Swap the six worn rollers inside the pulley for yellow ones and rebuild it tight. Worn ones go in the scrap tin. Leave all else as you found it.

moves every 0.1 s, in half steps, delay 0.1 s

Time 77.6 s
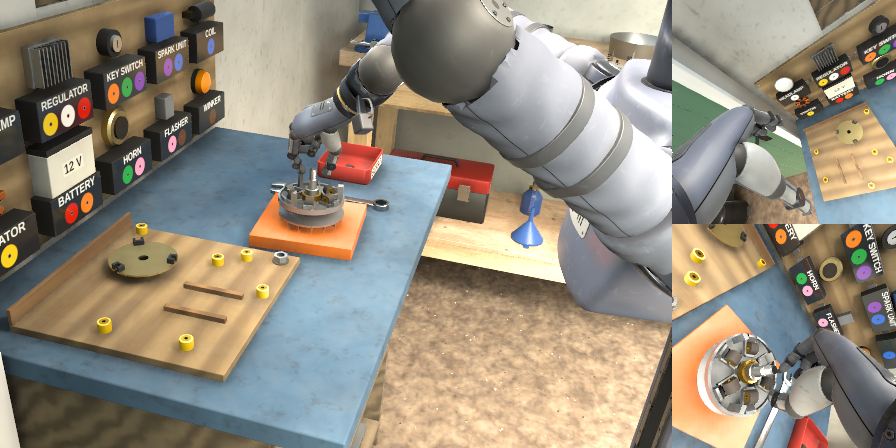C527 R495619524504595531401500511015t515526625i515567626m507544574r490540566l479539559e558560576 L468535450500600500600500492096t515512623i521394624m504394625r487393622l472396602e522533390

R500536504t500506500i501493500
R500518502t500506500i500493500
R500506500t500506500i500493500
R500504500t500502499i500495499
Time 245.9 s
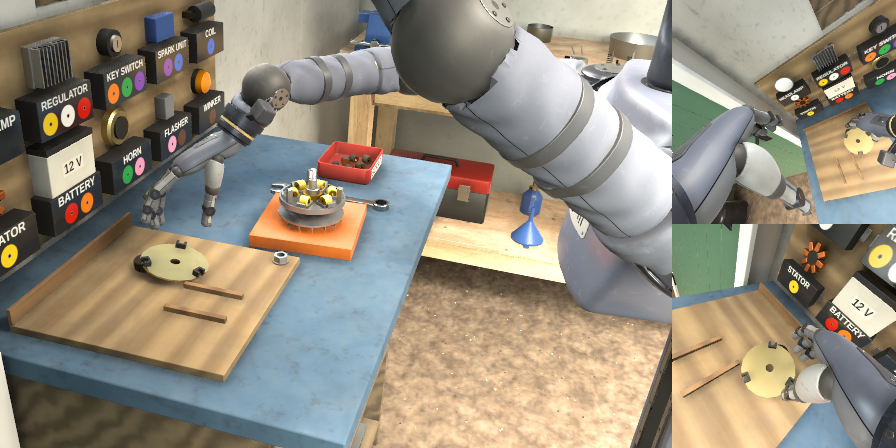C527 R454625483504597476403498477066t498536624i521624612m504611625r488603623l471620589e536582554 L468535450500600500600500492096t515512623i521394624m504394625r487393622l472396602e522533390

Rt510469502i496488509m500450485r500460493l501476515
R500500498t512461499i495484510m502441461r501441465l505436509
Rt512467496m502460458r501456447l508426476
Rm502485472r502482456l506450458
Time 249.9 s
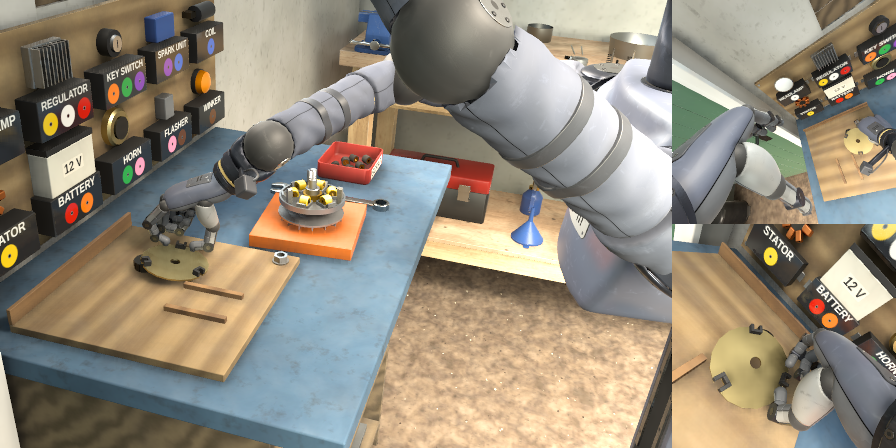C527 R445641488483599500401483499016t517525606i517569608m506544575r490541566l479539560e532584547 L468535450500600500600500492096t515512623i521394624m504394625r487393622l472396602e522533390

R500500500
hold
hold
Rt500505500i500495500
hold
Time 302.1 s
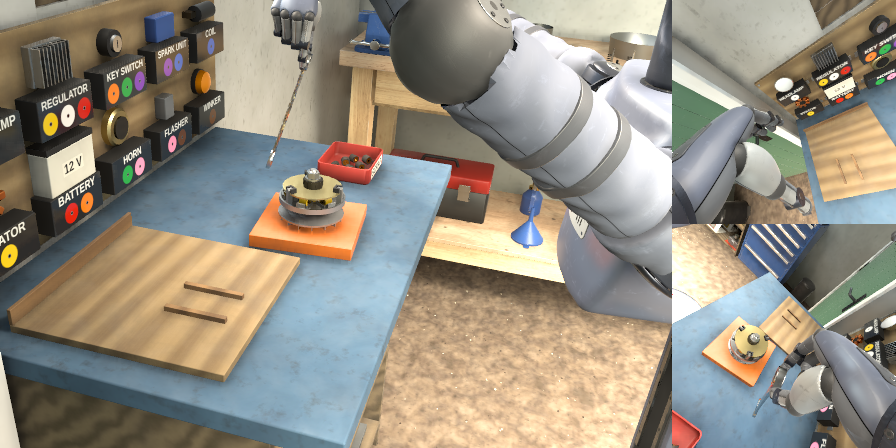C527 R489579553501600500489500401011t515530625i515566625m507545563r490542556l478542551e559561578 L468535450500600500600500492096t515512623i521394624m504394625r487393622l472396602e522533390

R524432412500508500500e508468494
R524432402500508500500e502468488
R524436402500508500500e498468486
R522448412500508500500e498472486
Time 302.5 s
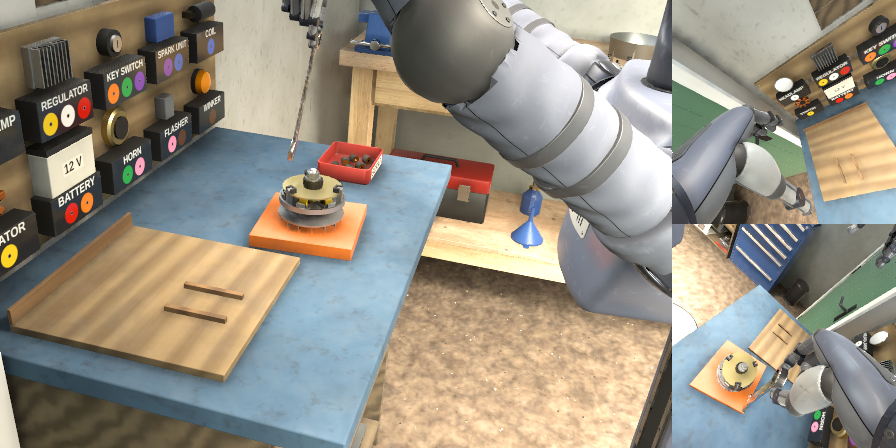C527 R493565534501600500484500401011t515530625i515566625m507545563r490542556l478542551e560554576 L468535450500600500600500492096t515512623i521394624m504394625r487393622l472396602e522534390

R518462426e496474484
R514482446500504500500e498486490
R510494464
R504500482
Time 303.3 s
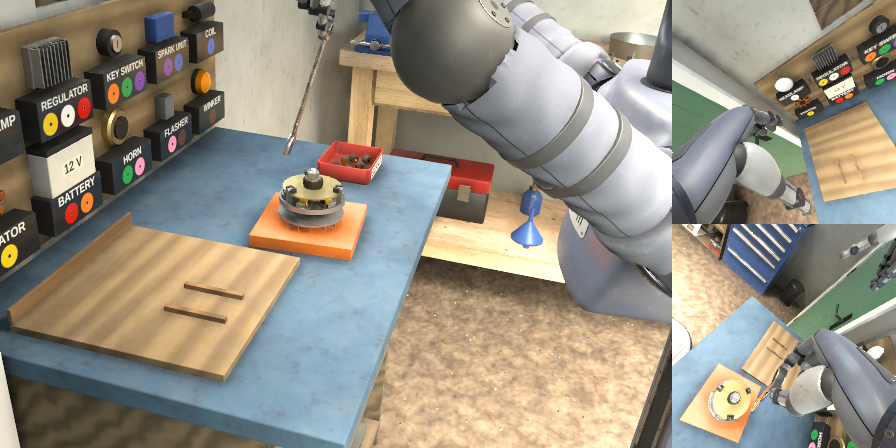C527 R497559518501600500480501402011t515530625i515566625m507545563r490542556l478542551e559549573 L468535450500600500600500492096t515512623i521394624m504394625r487393622l472396602e522533390

R506522496
R506528494
R508530492
R520526488500502500500
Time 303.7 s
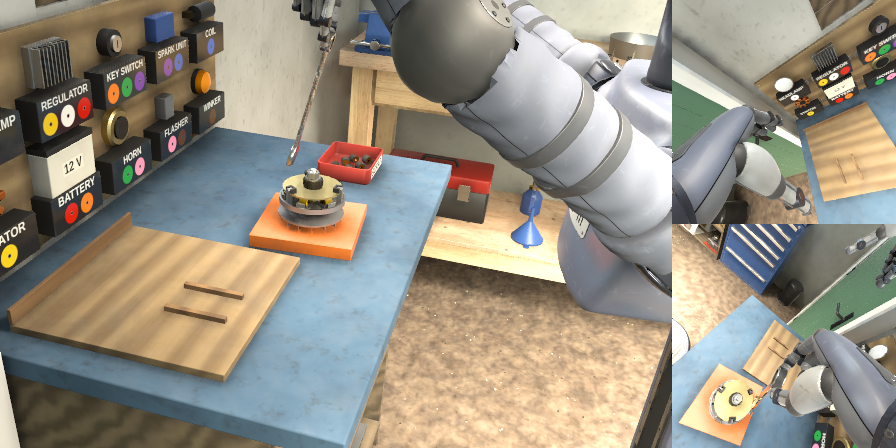C527 R498564518500600500479500402011t515530625i515566625m507545563r490542556l478542551e560551575 L468535450500600500600500492096t515512623i521394624m504394625r487393622l472396602e522533390

R532520486500504500500
R546514486500506502500
R556516484502506500500e538504526
R562520476502506498500e536500522
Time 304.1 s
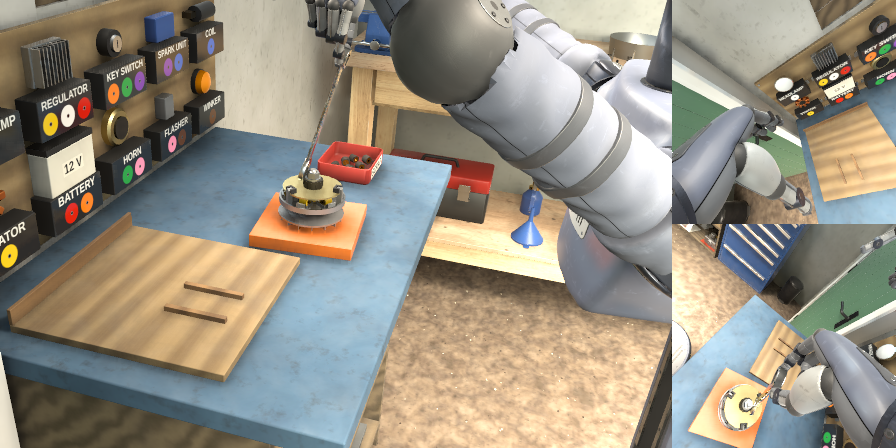C527 R506569515500600500476500403011t515530625i515566625m507545563r490542556l478542551e565554579 L468535450500600500600500492096t515512623i521394624m504394625r487393622l472396602e522533390

R564528466504504496500e528502518
R564538456508502492500e514500508
R562548450512500488500e500496498
R556552454510500484500
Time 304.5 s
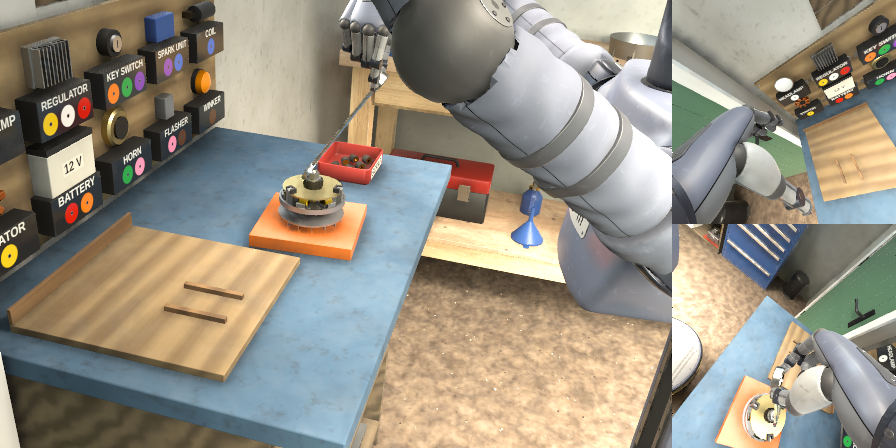C527 R519576507504600505473506404010t515530625i515566625m507545563r490542556l478542551e571554583 L468535450500600500600500492096t515512623i521394624m504394625r487393622l472396602e522533390

R548550462506500482500
R540548474502504482500
R536546482498510484500
R530542488494514486500
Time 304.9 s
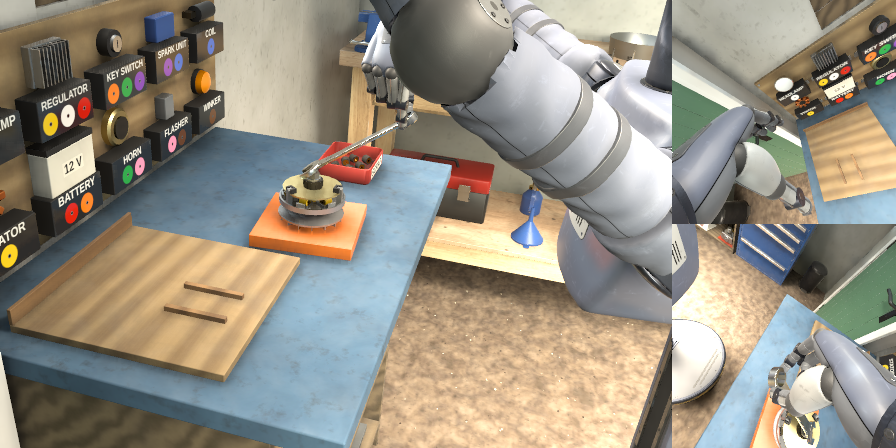C527 R529587500516598509473513405011t515530625i515566625m507545563r490542556l478542551e569555582 L468535450500600500600500492096t515512623i521394624m504394625r487393622l472396602e522534390

R526536494492514486500
R522530498492514488500
R518528498492514492500e522514516
R516524498492514494500e522512514
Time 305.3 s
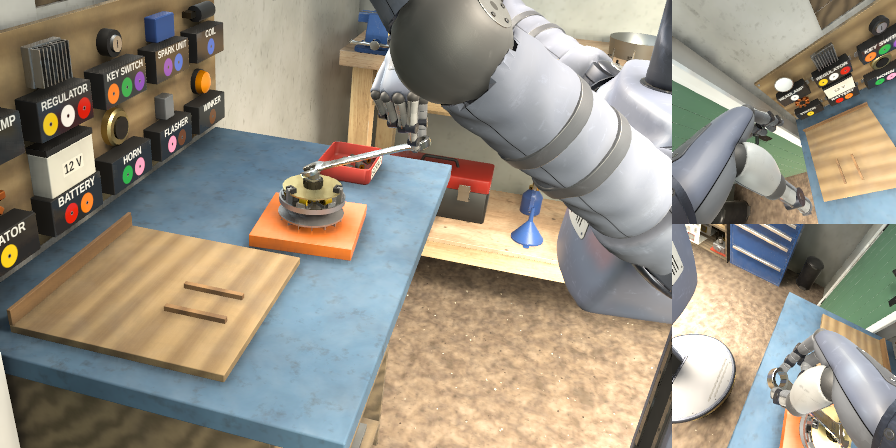C527 R534594499525597503465512407010t514530624i515566625m507545563r490542556l478542551e572560585 L468535450500600500600500492096t515512623i521394624m504394625r487393622l472396602e522534390

R514520496494516494500e518512512
R510522494494516494500e516510510
R508522492494514494500
R506524486494512496500
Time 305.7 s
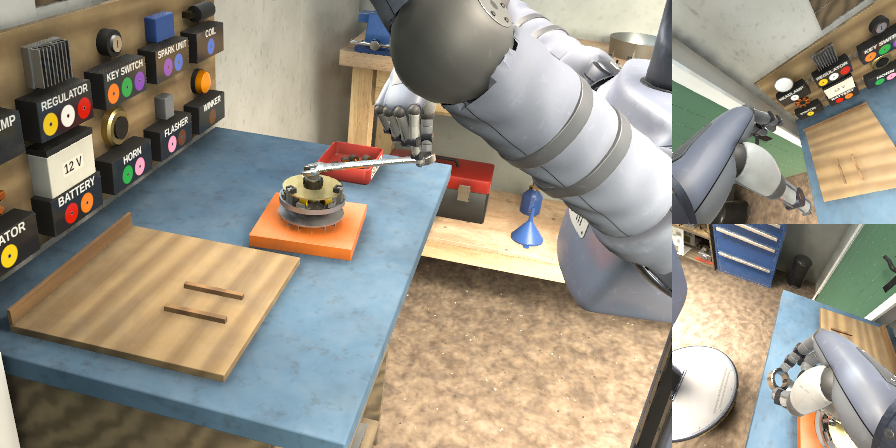C527 R537600498529595494454509412010t512530624i515566625m507545563r490542556l478542551e576562588 L468535450500600500600500492096t515512623i521394624m504394625r487393622l472396602e522533390

R506528482492508496500t507523492r500501500
R506538482490504496500
R504550484490502496500
R504554488490502498500
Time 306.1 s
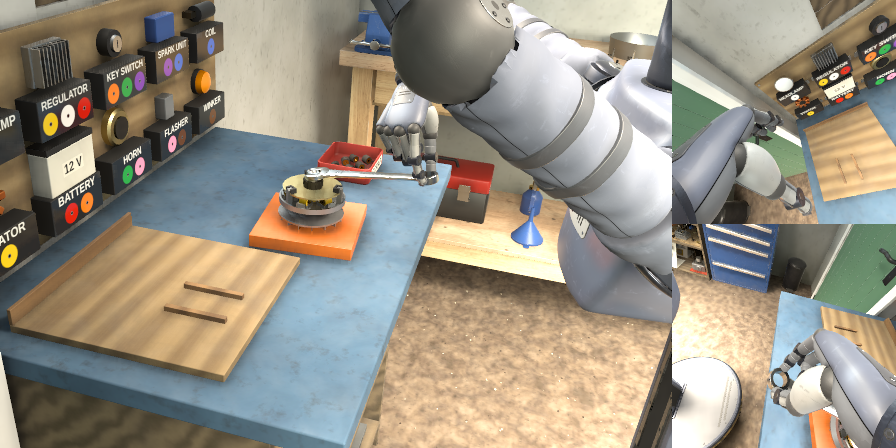C527 R538607494532594487449505414010t514530624i515566625m507545563r490543556l478542551e576565589 L468535450500600500600500492096t515512623i521394624m504394625r487393622l472396602e522533390

R500550488490504500500
R490536476492512502500
R476520462496524500500e474490486
R460506448500538500500
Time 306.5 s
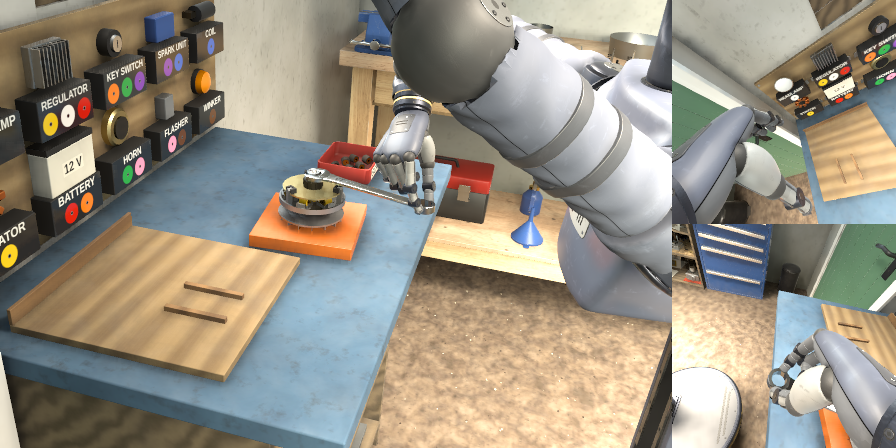C527 R537616490531593479444500417011t515530625i515566625m507545563r490543556l478542551e575571589 L468535451500600500600500492096t515512623i521394624m504394625r487393622l472396602e522533390

R446500438500548500500
R434498438500552502500
R428500444500554500500
R422500452500554500500
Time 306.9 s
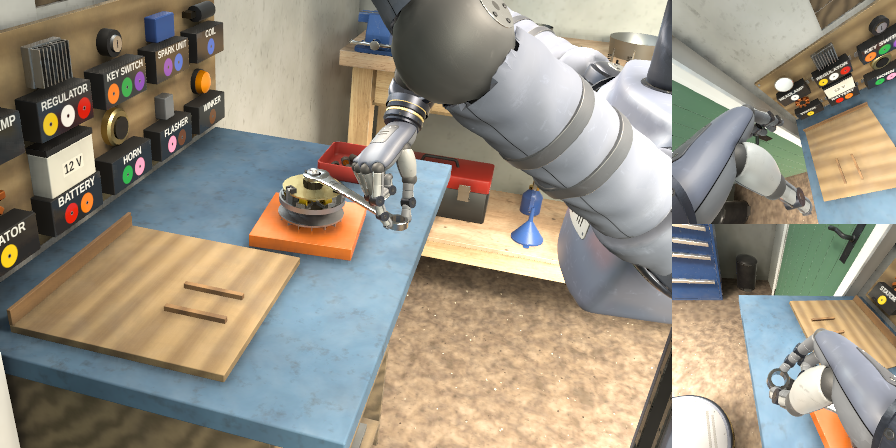C527 R525617477522593470419500441011t515529625i515566625m507545563r490543556l478542551e564563582 L468535450500600500600500492096t515512623i521394624m504394625r487393622l472396602e523534390

R418498458498554500500
R414498468498554502500
R412500476500554502500
R408500484500556500500t502525492i503479493e452492444
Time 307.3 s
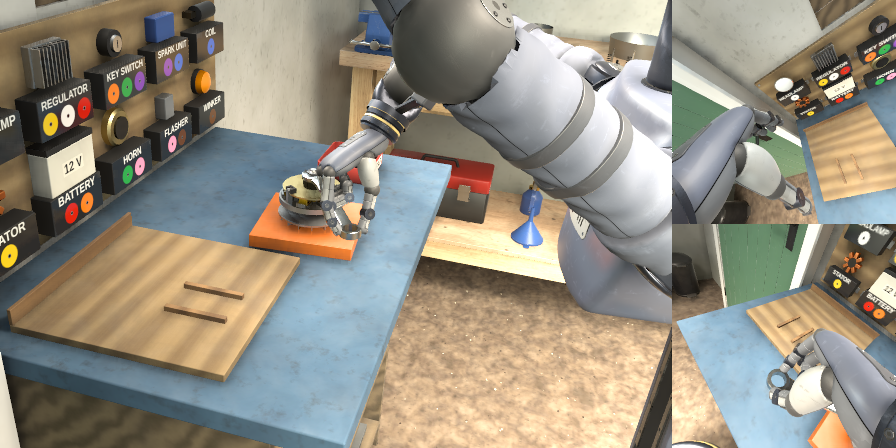C527 R507617469509593464403500476011t515529625i515565625m507545563r490543556l478542551e551559570 L468535450500600500600500492096t515512623i521394624m504394625r487393622l472396602e523534390

R410500492500554500500e458492446
R426500500500542502500e470496458
R448500504500530502500
R470498504
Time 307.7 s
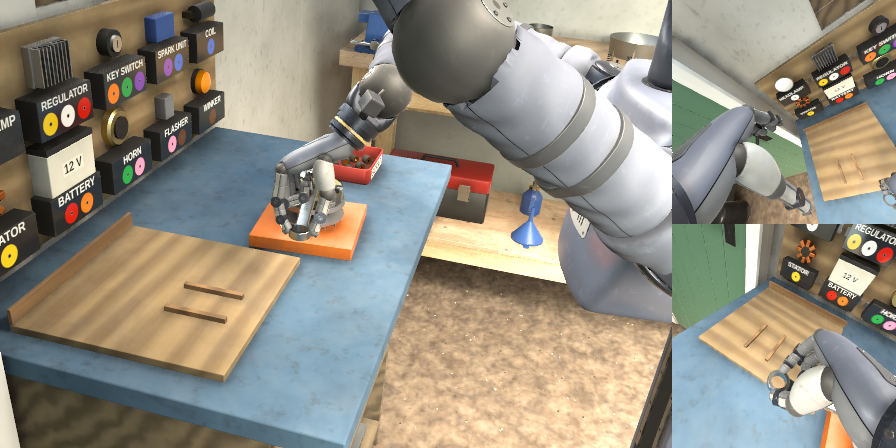C527 R491617467497593463400500509012t514527625i515564625m507545563r490543556l478542551e543558560 L469535450500600500600500492096t515512623i521394624m504394625r487393622l472396602e522533390

R486500502500506500500
hold
hold
R482500502500508500500
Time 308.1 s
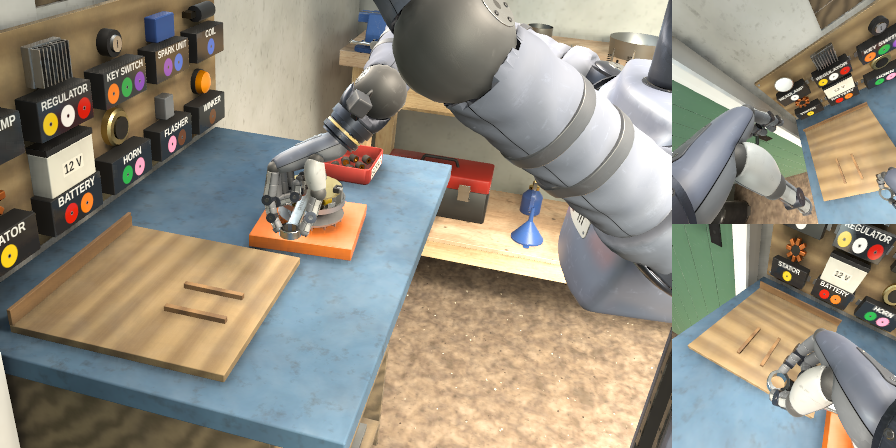C527 R488617468495593463401500514012t514527625i515564625m507545563r490543556l478542551e541558557 L469535450500600500600500492096t515512623i521394624m504394625r487393622l472396602e522533390

R470500506500516500500t504527491i503482493
R456500510500524500500
R446500514500530500500
R440500520500534502500e486498474
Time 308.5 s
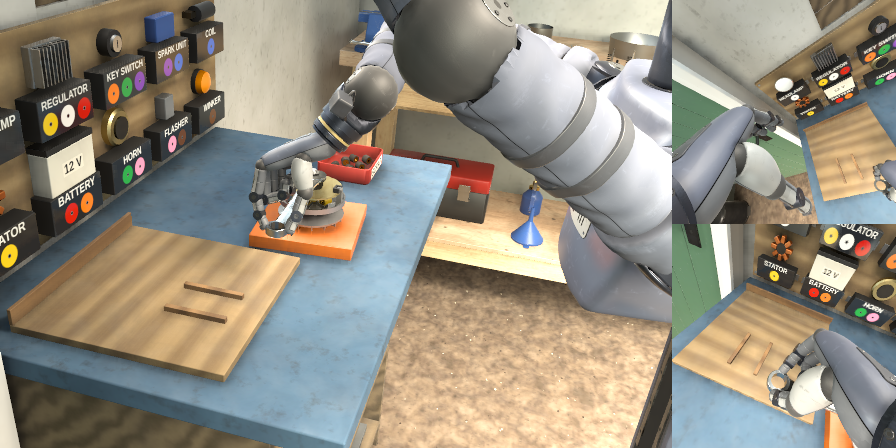C527 R484617468492593464403500523012t514527625i515564625m507545563r490543556l478542551e540558555 L469535450500600500600500492096t515512623i521394624m504394625r487393622l472396602e522533390

R442500522500532502500e488496474
R452500520500526500500
R466500516500520500500
R478500512
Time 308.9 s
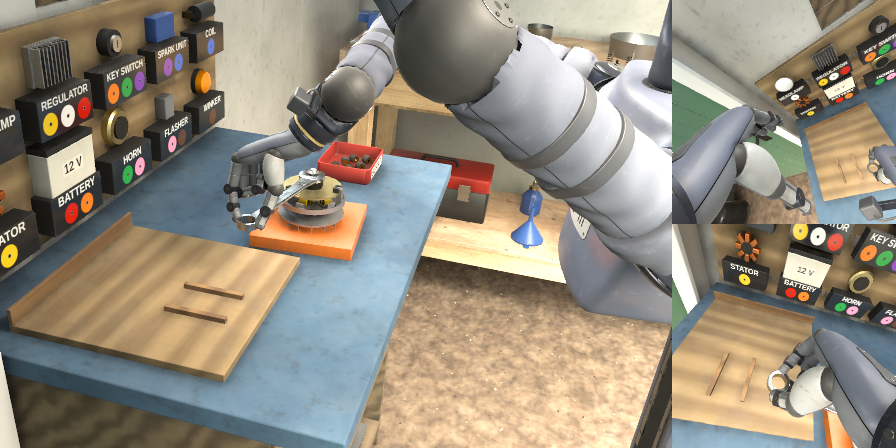C527 R473616472484593466411501545012t513527625i515563625m507545563r490543556l478542551e537558550 L469535450500600500600500492096t515512623i521394624m504394625r487393622l472396602e523534390

hold
Rt506528490i503483494
hold
R494502504
R506502498500494500500
R516502492500486500500
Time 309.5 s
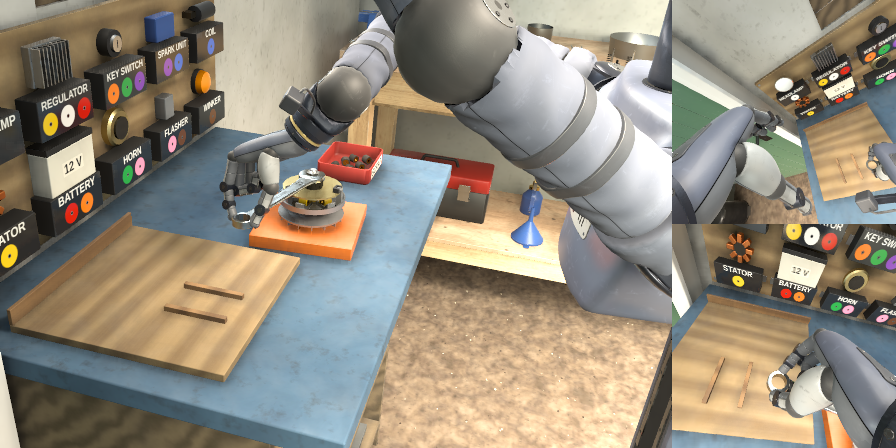C527 R471616473482593467412500547012t514527625i515563625m507545563r490543556l478542551e536558549 L469535450500600500600500492096t515512623i521394624m504394625r487393622l472396602e523534390

R518502492500484500500
R516500492500488500500
R510498488t504525491i503479493
R504496484
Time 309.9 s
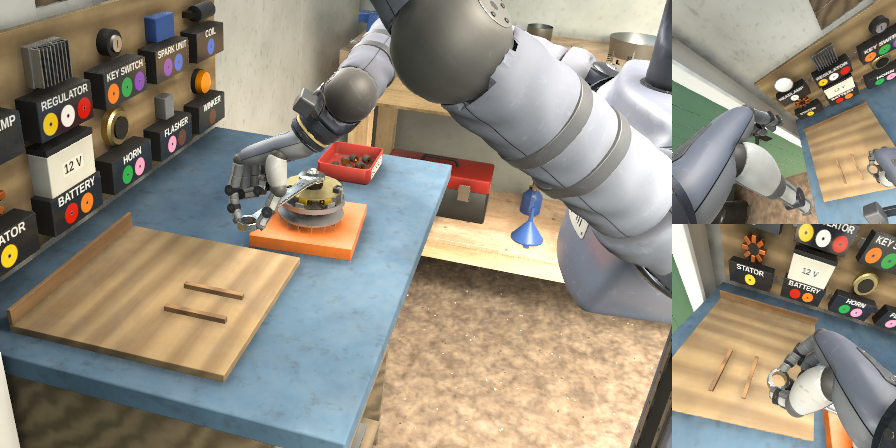C527 R474617471485593466408500540011t515529624i515566625m507545563r490543556l478542551e537559551 L468535450500600500600500492096t515512623i521394624m504394625r487393622l472396602e522534390

R498496478
R496492476e492490478
R500478482
R502458490
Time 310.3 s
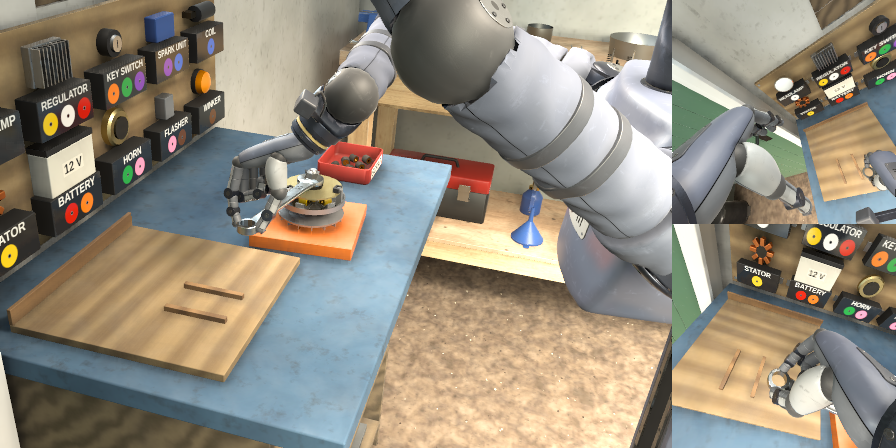C527 R474616467485593466408500539011t515530624i515566625m507545563r490543556l478542551e536558547 L468535450500600500600500492096t515512623i521394624m504394625r487393622l472396602e522533390

R506432504504498498500
R512414516510496496500
R518400528520494492500e528436500
R526398538530494488500e532428494
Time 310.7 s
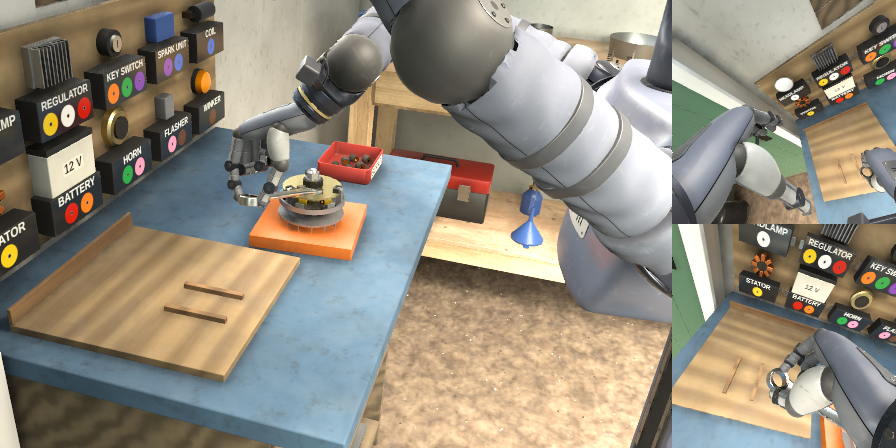C527 R475605467487594467407500538011t515530624i515566625m507545563r490543556l478542551e538551547 L468535450500600500600500492096t515512623i521394624m504394625r487393622l472396602e522533390

R532400550534492488500e536434498
R536410562534488488500e538446510
R536422576528488490500
R536434582520488492500
